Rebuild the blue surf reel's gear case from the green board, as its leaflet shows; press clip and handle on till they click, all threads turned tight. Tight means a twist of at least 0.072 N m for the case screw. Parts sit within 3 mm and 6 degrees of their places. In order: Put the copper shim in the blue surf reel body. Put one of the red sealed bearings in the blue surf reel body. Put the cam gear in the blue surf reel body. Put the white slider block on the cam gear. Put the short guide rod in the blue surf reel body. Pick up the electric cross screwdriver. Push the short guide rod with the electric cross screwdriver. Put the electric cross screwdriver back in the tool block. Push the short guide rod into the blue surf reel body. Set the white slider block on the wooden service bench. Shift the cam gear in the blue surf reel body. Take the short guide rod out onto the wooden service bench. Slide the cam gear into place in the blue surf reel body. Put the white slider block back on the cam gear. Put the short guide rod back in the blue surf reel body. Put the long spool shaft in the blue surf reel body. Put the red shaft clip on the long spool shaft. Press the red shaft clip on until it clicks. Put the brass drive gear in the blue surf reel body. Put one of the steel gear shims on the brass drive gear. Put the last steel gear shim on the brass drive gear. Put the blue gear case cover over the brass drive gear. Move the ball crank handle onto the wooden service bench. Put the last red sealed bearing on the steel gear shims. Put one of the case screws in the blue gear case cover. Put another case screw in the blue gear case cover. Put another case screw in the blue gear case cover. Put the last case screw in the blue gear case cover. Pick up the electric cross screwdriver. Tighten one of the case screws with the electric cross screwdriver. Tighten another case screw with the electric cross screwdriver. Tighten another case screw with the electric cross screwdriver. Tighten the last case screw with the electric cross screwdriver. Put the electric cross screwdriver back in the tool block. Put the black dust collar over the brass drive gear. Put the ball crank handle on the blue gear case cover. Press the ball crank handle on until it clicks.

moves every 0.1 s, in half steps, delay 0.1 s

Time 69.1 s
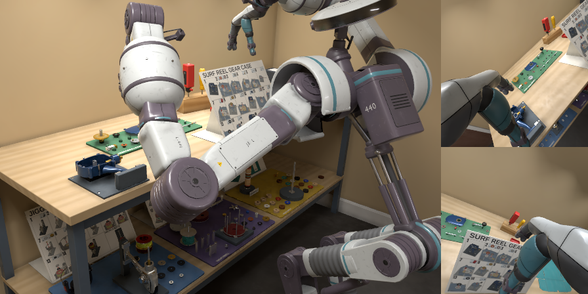C521 R521557656500600500446500584119t521486652i530630654m506630655e632521695 L443579541501600499554499416119t521514652i530370654m506370654e485600441

hold
R500496500 L500496500
R500488500e490512507 L500488500e493502509
R502476498e483516511 L500478498e489498513
R500468500e483508509 L500468500e489488513
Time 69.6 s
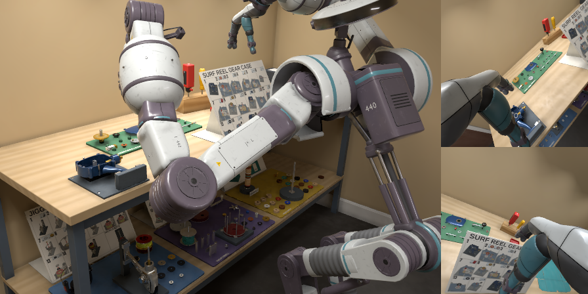C521 R521555656500600500446500584119t521486652i530630654m506630655e631521696 L444577540500600500554499416119t521514652i530370654m506370654e484600442

R500460500e484494505 L500460500500500500500e487476513
R500452498e486488501 L502452500e485470515
R500446498502500500500e486484499 L502446500e481466516
R500456500e490484499 L500454500e487470513
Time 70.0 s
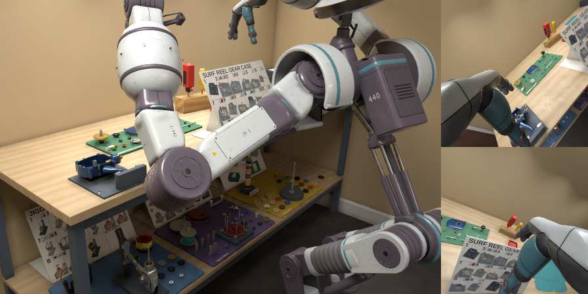C521 R521545655499600500446500584119t521486652i530630654m506630655e628521697 L444567540500600500554500416119t521514652i530370654m506370654e481596445

R500460500e492480499 L500458500e491468509
R500460500e494478498 L500460500e494468506
R500458500e496474498 L500460500e494468506
R500458500e496472498 L500458500e494466506
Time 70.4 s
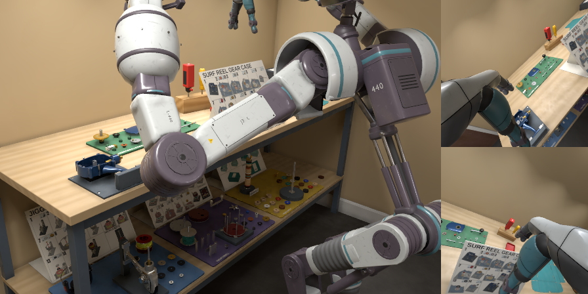C521 R521536655499600501446499584119t521486652i530630654m506630655e626517697 L444558540501600500554499416119t521514652i530370654m506370654e478589447

R500456500e496472498 L500456500e494464506
R500452500e496470496 L500452500e493462509
R500452500e496468496 L500452500e492462507
R500454498e496470496 L500454500e494464506
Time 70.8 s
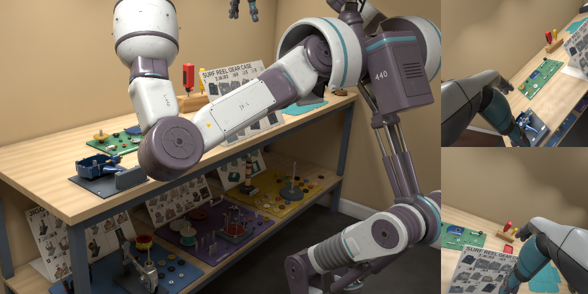C521 R521525655499600501446499584119t521486652i530630654m506630655e625510696 L444548540500600500554500416119t521514652i530370654m506370654e477581449

R500456498e498470496 L500456500502500502500e496464504
R500460500e498472496 L500460500e496468504
R502466500e498478496 L500464498500500500500e496470506
R500462500e500472496 L500460500e496466506
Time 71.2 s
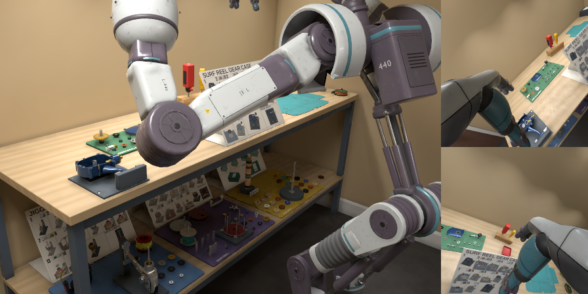C521 R522516655500600501446499584119t521486652i530630654m506630655e624504695 L444539540500600500554500416119t521514652i530370654m506370654e476573450

R500456500e500468494 L500456500e496462506
R500456500e500470494 L500458500e496462504
R500464500e500476494 L500464500e498466504
R498470500e498482494 L500468500e498470506
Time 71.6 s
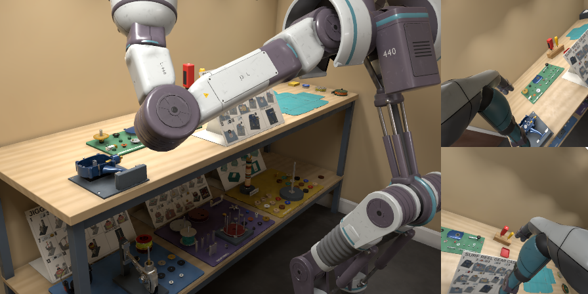C521 R522507655499600501446499584119t521486652i530630654m506630655e624497694 L444530540500600500554500416119t521514652i530370654m506370654e475565451

R498472500e497484492 L500470500e500472506
R498484502e500494494 L498480502e502480506
R498496504e494510496 L498492502498500500500e501492508
R498504502498500500500e492518501 Le498500506
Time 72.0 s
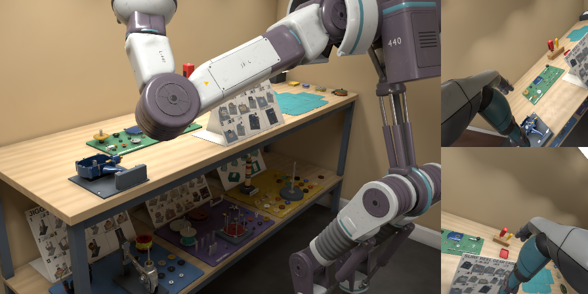C521 R521502656499600501446499584119t521486652i530630654m506630655e624494693 L443524540500600500554500416119t521514652i530370654m506370654e475559453

R498504502e494512500
L500498500
hold
hold
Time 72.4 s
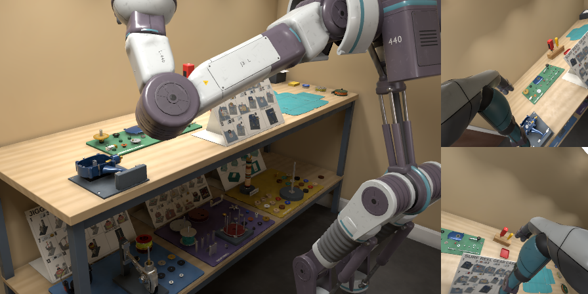C521 R521503656499600500446500584119t521486652i530630654m506630655e623497693 L443525541500600499554499416119t521514652i530370654m506370654e475559453

B502498498
B510492493
B520483485
B528475478
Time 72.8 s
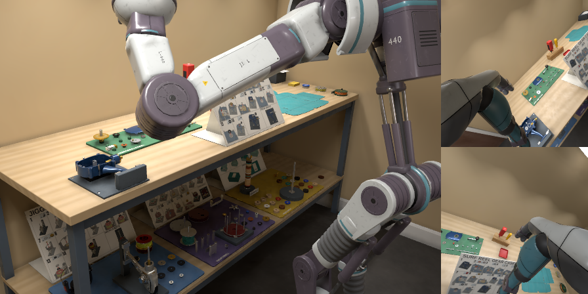C521 R523503658499600501447499585119t521486652i530630654m506630655e624497695 L444525544500600500553500415119t521514652i530370654m506370654e475559456

B532471475
B533471475
R504498499500500500500 B529474477
B522481483
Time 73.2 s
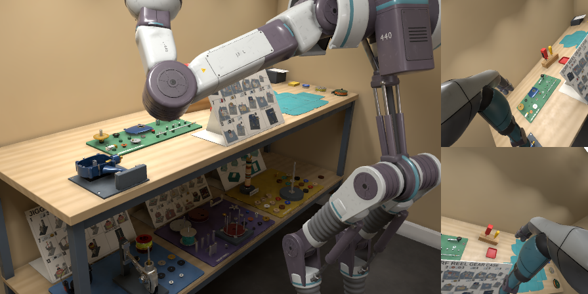C521 R536504687499600499454500589119t521486652i530630654m506630655e638497711 L448525579500600499546499411119t521514652i530370654m506370654e472559484

B512490491
L495500487
hold
hold
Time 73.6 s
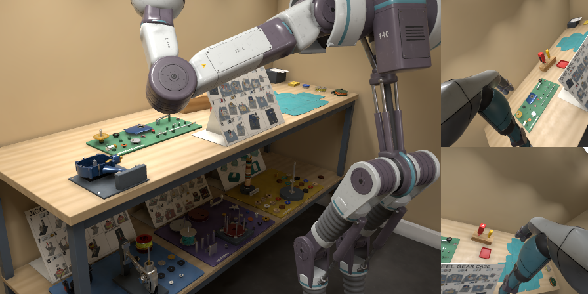C521 R540503693500600500456500590119t521486652i530630654m506630655e645497718 L450525587500600499544499410119t521514652i530370654m506370654e471559497

hold
hold
hold
hold
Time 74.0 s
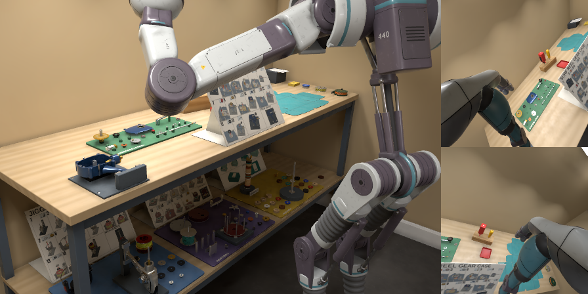C521 R540503693500600500456500590119t521486652i530630654m506630655e645496718 L450525587500600499544499410119t521514652i530370654m506370654e471559496

hold
hold
L492500510t500497501i500503501m500503500e500484490
L485500525t500494501i500507501m500507500e497468484
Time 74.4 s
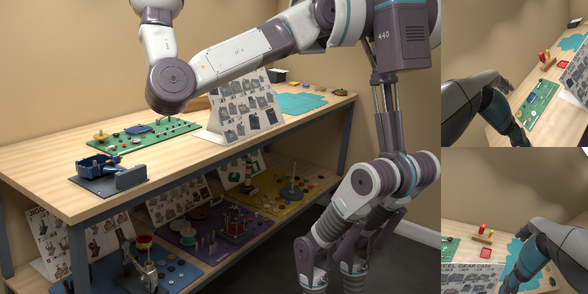C521 R540503692500600500456500590119t521486652i530630654m506630655e645496718 L449525587500600499544499410119t521514652i530370654m506370654e471559497

L488504545t500490501i500510501m500510500e491462494
R500502502 L495512560498498500500t500489501i500510500m500511500e486462501
L506518574498496498500t500489500i500509500m500511500
L518524584498496498500t500489500i500510500m500511500
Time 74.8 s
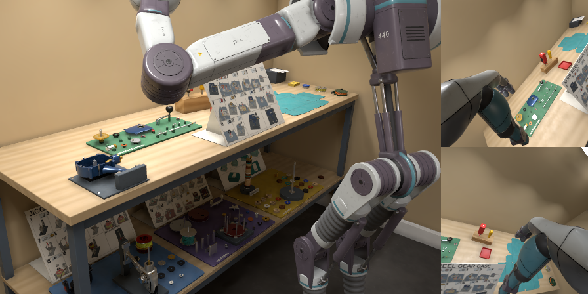C521 R540503693500600500456500590119t521486652i530630654m506630655e645496718 L447526597501600497545497411100t522502653i530382655m506381654e469551495

L530528592498496498500t500490500i500511500m500511500
L537530595498494498500t500490500i500511500m500511500
L543534598495494497500t500489500i500510500m500511500
L549536598495494497500t500490500i500510500m500510500
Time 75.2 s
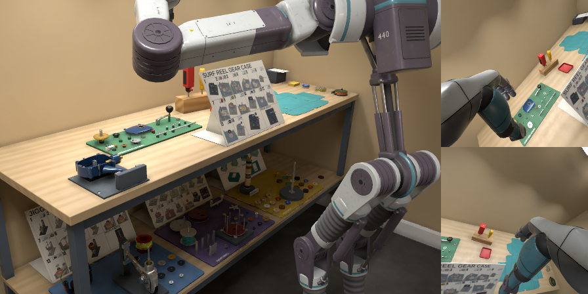C521 R540503693500600500456500590119t521486652i530630654m506630655e645496718 L454532617503600494548493413074t522490654i530396655m506395654e464538499

L551538596495492495500t500492500i500504500m500505500
L552536592495490495500t500498500i500504500m500504500
L554538589495490495500t500498500
L555540587493490493500t500498500i500505500m500502500
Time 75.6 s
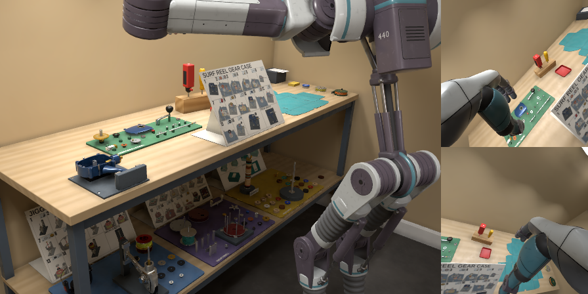C521 R540503693500600500456500590119t521486652i530630654m506630655e645496718 L465540637507599488553486417058t522481654i530403655m506403654e457515509

L559542586492488491500t499500500i500501500
L561544586492486489500t500499500
L560546580490486490500e499412612
L559546574490486490500e503430613
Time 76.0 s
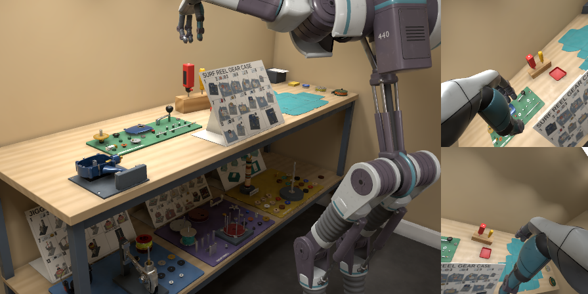C521 R540503693500600500456500590119t521486652i530630654m506630655e645496718 L477550654514597481560476423056t521480654i530405655m506404654e454490530

L557544564490484488500e506446607
L553540555490484488500
L551542543490486488500
L549544533491486487500
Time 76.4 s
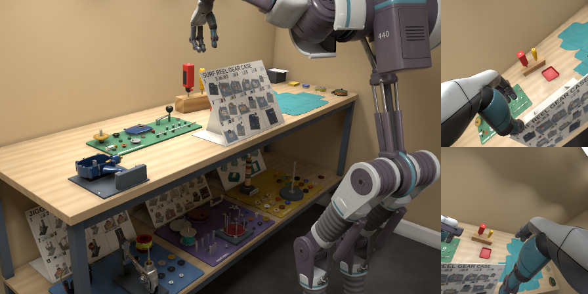C521 R540503693500600500456500590119t521486652i530630654m506630655e645496718 L489559667525593474565464433055t521480653i530404655m506404654e456477554

L547540522492486489500
L539536511492486489500
L527528501495490493500
L516518497497496496500
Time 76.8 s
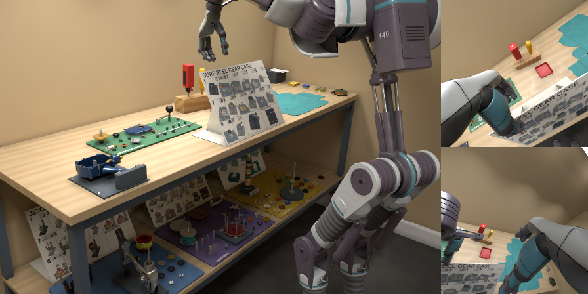C521 R540503693500600500456500590119t521486652i530630654m506630655e645496718 L499567671535589470568454443055t521480653i530404655m506404654e458474567

L507508497500498498500
hold
hold
hold
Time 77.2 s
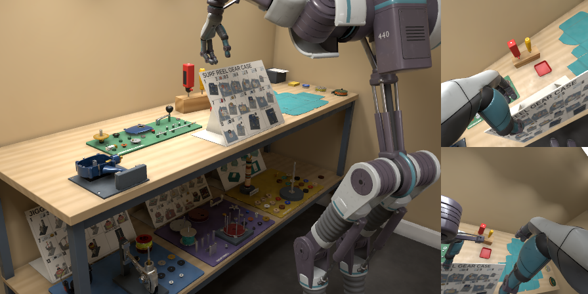C521 R540503693500600500456500590119t521486652i530630654m506630655e645496718 L501569671536588470569453444055t521480653i530404655m506404654e458474569

L509522494e494514499
L518544488
L523558481
L523556481
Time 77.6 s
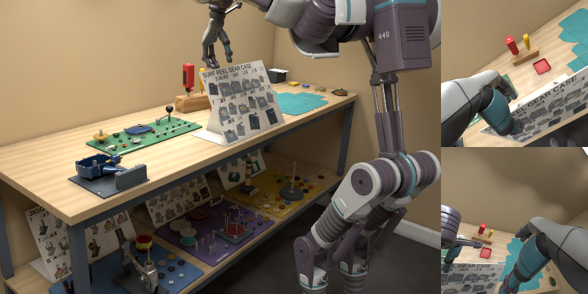C521 R540503693500600500456500590119t521486652i530630654m506630655e645497718 L503575669536588470569453444055t521480653i530404655m506404654e457476570

L519546484
L514532489
L507518495
L504508497
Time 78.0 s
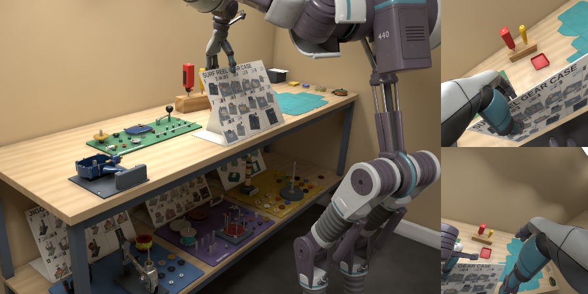C521 R540503693500600500456500590119t521486652i530630654m506630655e645497718 L507584666536588470569453444055t521480653i530404655m506404654e456479572

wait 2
Lt500498500i500502500m500502500
Lt500495500i500506500m500505500
hold
Lt500495500i500506500m500505500
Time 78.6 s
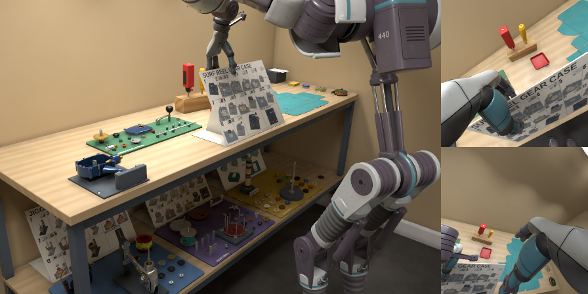C521 R540503693500600500456500590119t521486652i530630654m506630655e645497718 L507584666536588470569453444052t522478654i530406655m506406654e456479572

Lt500496500i500506500m500505500
Lt500496500i500506500m500505500
Lt500496500i500506500m500505500
Lt500495500i500506500m500505500
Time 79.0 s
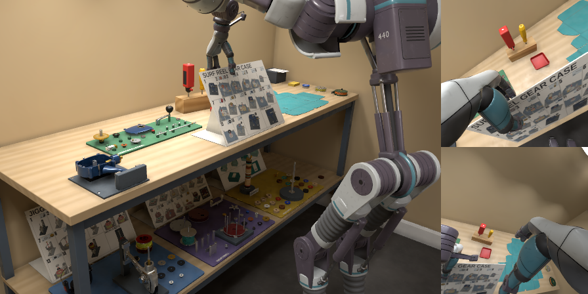C521 R540503693500600500456500590119t521486652i530630654m506630655e645497718 L507584666536588470569453444039t522473654i530414655m506413654e456479572

Lt500495500i500506500m500505500
Lt500495500i500506500m500505500
Lt500495500i500506500m500505500
Lt500495500i500506500m500505500
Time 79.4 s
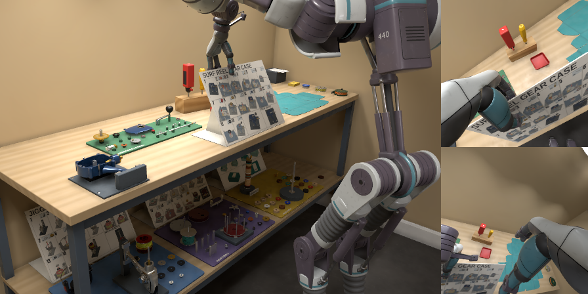C521 R540503693500600500456500590119t521486652i530630654m506630655e645497718 L507584666536588470569453444026t522467654i530422655m506419654e456479572

Lt499494500i500507500m500505500
Lt499494500i500507500m500505500
Lt500494500i500501499m500505500
Lt500494500m500505500
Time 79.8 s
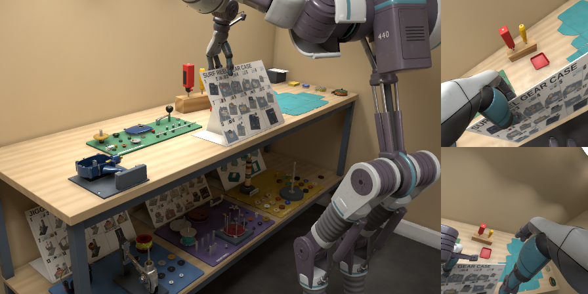C521 R540503693500600500456500590119t521486652i530630654m506630655e645497718 L507584666536588470569453444015t521461654i530428656m506425655e456479572

Lt500494500m500505500
Lt500494500m500505500
Lt500494499m500500499
Lm500501499
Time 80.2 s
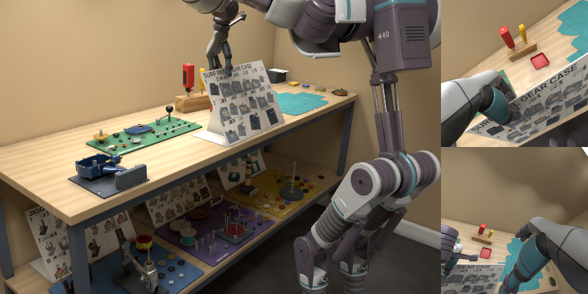C521 R540503693500600500456500590119t521486652i530630654m506630655e645497718 L507584666536588470569453444005t521454654i530427654m506430655e456479572

Lt501492497i500505498m500503498
Lt502481492i500513495m500508497
L500500500t504470486i500520492m500512495
Lt504470486
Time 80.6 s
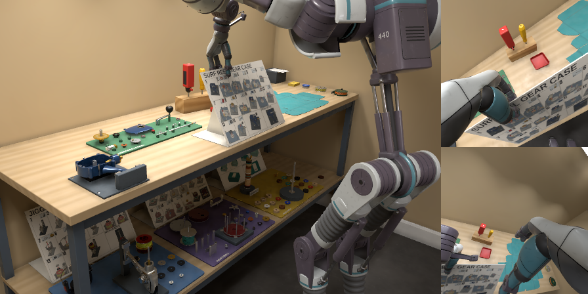C521 R540503693500600500456500590119t521486652i530630654m506630655e645497718 L507585666536588470569453444000t522449652i530430653m506430654e456479572

Lm501512494
hold
L504498499500498500500
L509500496500494498500
L517500493500490498500
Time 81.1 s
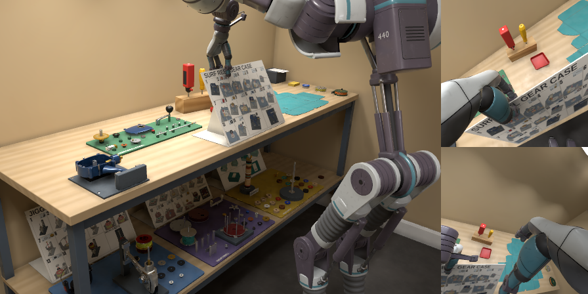C521 R540503693500600500456500590119t521486652i530630654m506630655e645497718 L508585666537588471569453445000t522449652i531431653m506431654e456479572

L523500492500488500500
L529498490500484500500
L530498488500482500500
L528500488500482500500
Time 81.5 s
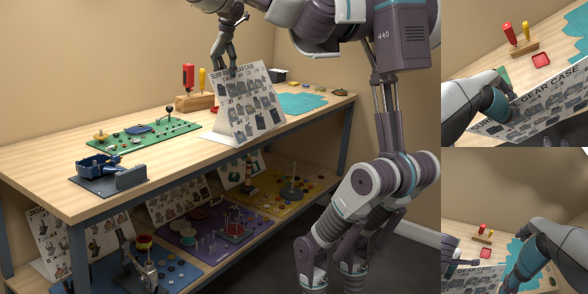C521 R540503693500600500456500590119t521486652i530630654m506630655e645497718 L513584664540588475574453452000t522449652i531432653m506431654e457478573

L524500489500484500500e502502508
L517500493500488500500e501502506
L511500496500492498500
hold
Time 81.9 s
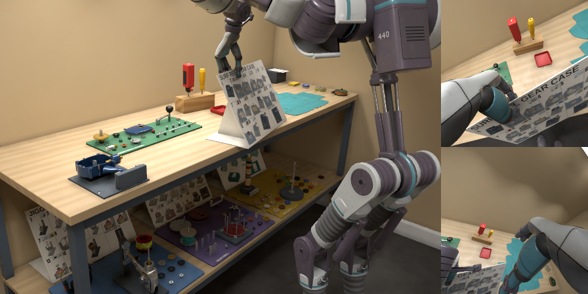C521 R540503693500600500456500590119t521486652i530630654m506630655e645497718 L518585662542589479579454460000t522449652i531432653m506431654e457477574

Lt502478491i498513495m501509496
Lt501492498i499504499m500503499
Lt500501500i501500500m500499500
L502500500i501499500
L502500500t500500499
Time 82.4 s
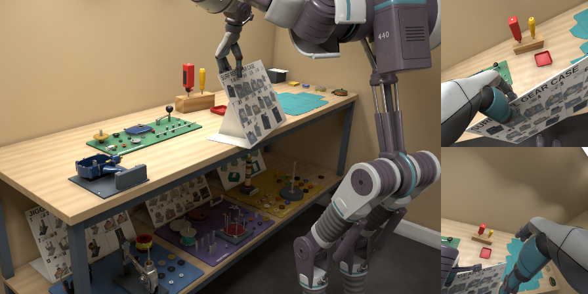C521 R540503693500600500456500590119t521486652i530630654m506630655e645497718 L518584662542588480579453461001t522451653i532430654m506430654e458477574

Lt500500499i500499500m500499500
Lt500502500i500497500m500497500
Lt500509500i500492500m500492500
Lt500514501i499487501m500489500
Lt500515501i499486501m500489500
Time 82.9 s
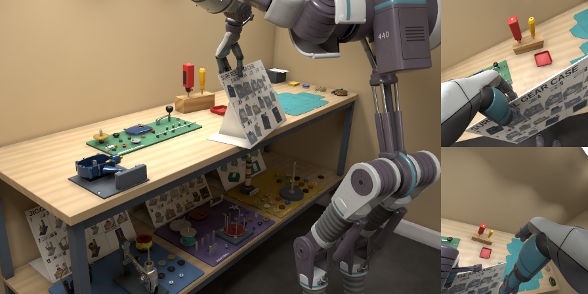C521 R540503693500600500456500590119t521486652i530630654m506630655e645497718 L518584662543588480579453461006t522454652i532427654m506427654e458477575

Lt500514501i499487501m500489501
Lt500512500i499488500m500489500
Lt500512500i499488500m500489500
Lt500509500m500491500
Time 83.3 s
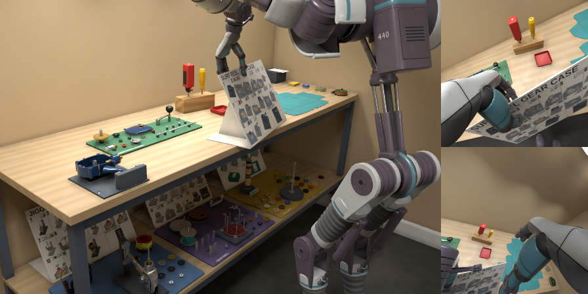C521 R540503693500600500456500590119t521486652i530630654m506630655e645497718 L518584662543588480579453461039t522471653i530410655m506412655e458477575

Li500496500m500495500
Li500501500
hold
hold
L498498500
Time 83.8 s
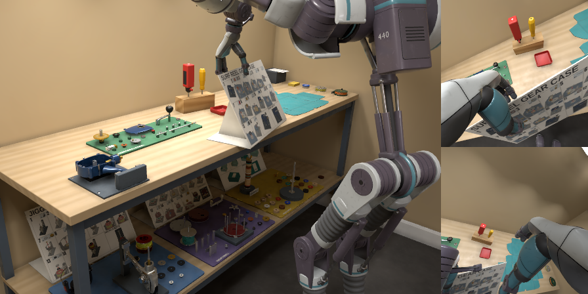C521 R540503693500600500456500590119t521486652i530630654m506630655e645497718 L518584662543588480579453461056t522480653i530404655m506404654e458477575

L494486503
L487472507
L478452510
L470438514
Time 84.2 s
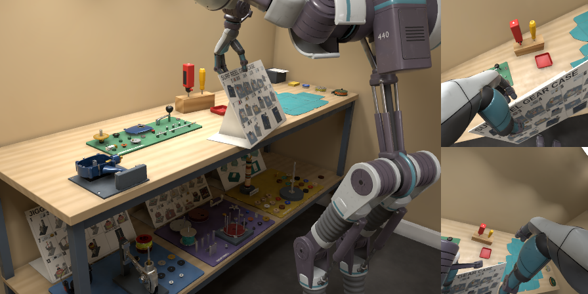C521 R540503693500600500456500590119t521486652i530630654m506630655e645497718 L516580663543588480579453461056t522480653i530404655m506404654e458476573

L470436516
L474444513e503490485
L483466509
L493486503
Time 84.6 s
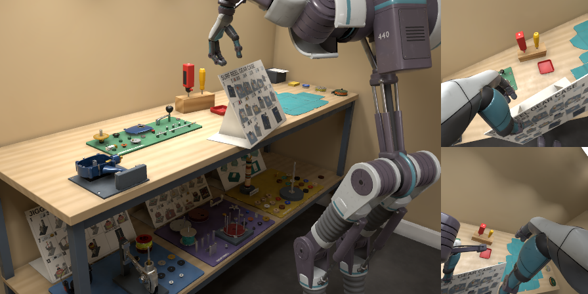C521 R540503693500600500456500590119t521486652i530630654m506630655e645497718 L510567666543588480579453461056t522480653i530404655m506404654e458472568

hold
hold
L500500500
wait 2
Lt500504500i500495501m500498500
Lt499514502i501488502m501489502
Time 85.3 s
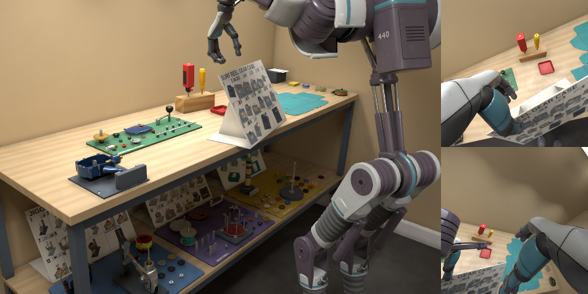C521 R540503693500600500456500590119t521486652i530630654m506630655e645497718 L510567666543588480579453461056t522480653i530404655m506404654e458472567

Lt500525501i503475501m502477502
Lt500529498i503475499m503471500
Lm503477498
Lt500511497i501490497
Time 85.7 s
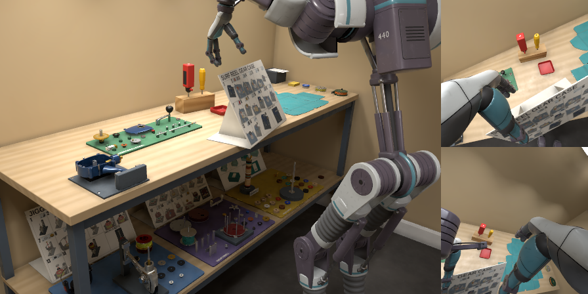C521 R540503693500600500456500590119t521486652i530630654m506630655e645497718 L510567666543588480579453461109t521507654i533377656m508378656e458472567

hold
Li501497499m500498500
hold
hold
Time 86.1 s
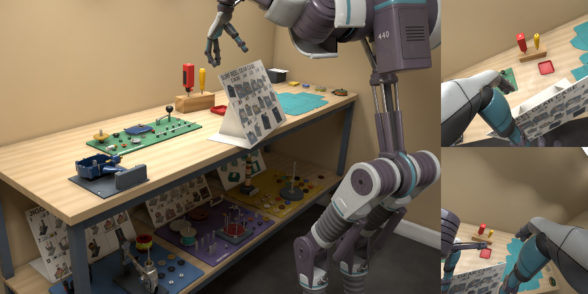C521 R540503693500600500456500590119t521486652i530630654m506630655e645497718 L510567666543588480579453461119t521514652i533373655m509370655e458472567

hold
hold
L501490485t500493502i500501500m500502500
L501480471500502502500t500490502i500505501m500505500
L489478455t500487501i500508500m500508500
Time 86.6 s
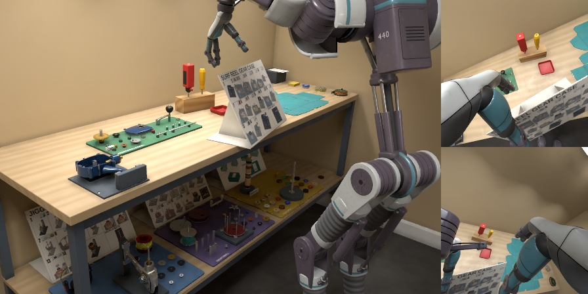C521 R540503693500600500456500590119t521486652i530630654m506630655e645497718 L510566665543588480579453461119t521513652i534373655m509370655e458472566

L475480446500504502500t500488500i500507499m500510500
L457488437500506502500t500490500m500511500
L442494434500508502500t500490500i500505499m500511500e483556403
L430502432501510504500t500490500i500507500m500511500e484574397
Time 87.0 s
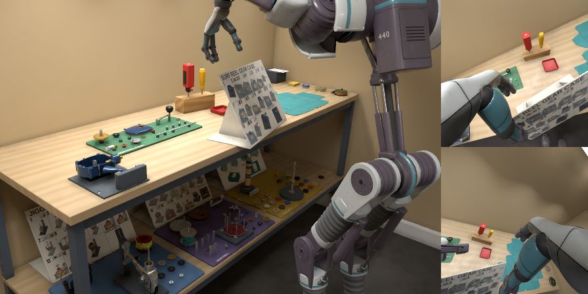C521 R540503693499600500456500590119t521486652i530630654m506630655e645497718 L505562654540589479579455458095t521498653i533384655m509381655e456476551

L420508432501512506500t500489500i500510500m500511500e488588392
L418514434503514506500t500489500i500511500m500511500e496592397
L421518438503514506500t500490500i500511500m500511500e502598406
L419522440503516506500t500491500i500511500m500512500
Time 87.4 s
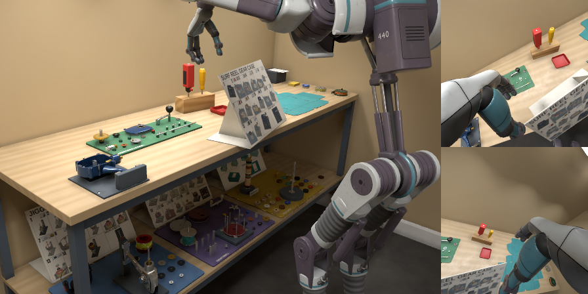C521 R540503693499600500456500590119t521486652i530630654m506630655e645496718 L489563640536591478576458450071t521485653i533394655m509395655e454494528

L415526441503516507500t500492500i500511500m500512500
L416530443503518507500t500492500i500511500m500512500
L416532447503520507500t500492500i500511500m500511500
L415538449505522507500t500491500i500511500m500511500
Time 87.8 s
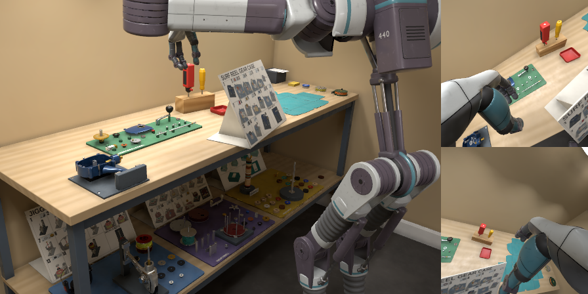C521 R540503693499600500456500590119t521486652i530630654m506630655e645496718 L471569627530593477571463440046t521475653i533408655m509409655e457519509

L415540451506522509500t500490500i500511500m500511500
L420542452508524509500t500490500i500511500m500511500
L422544456508526509500t500490500i500506500m500506500
L423550460510526508500t500496500i500506500m500504500
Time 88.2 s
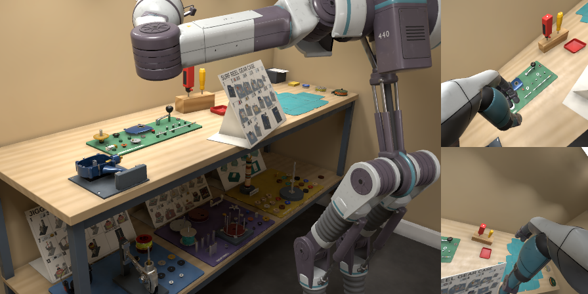C521 R540503693499600500456500590119t521486652i530630654m506630655e645496718 L451579615520595478559470425018t521462654i533423655m509424655e468545495

L426552465510526508500i500502500
L431554468509526506500t500497499i500504499m500503499
L435554472511526506500t500498500i500501500m500501500
L440556475511526506500e525530481
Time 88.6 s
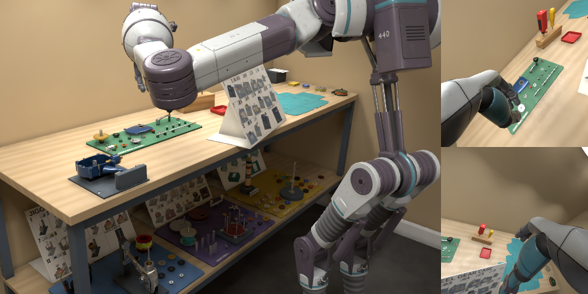C521 R540503693499600500456500590119t521486652i530630654m506630655e645496718 L436588609513597481546478414012t521459653i533426655m509427655e473554490

L445558478511526506500m500499500
L448560484511526504500
L451564487511526504500
L453572491511526502500
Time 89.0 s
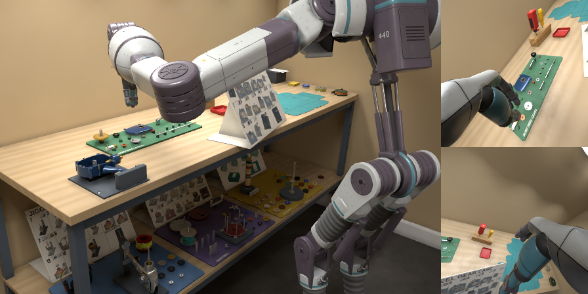C521 R540503693500600500456500590119t521486652i530630654m506630655e645496718 L424601604507599488528486405010t522457654i533427655m509427654e478560488

L456580496511526502500
L460586504513524502500
L467588508511522502500
L479568508506514501500
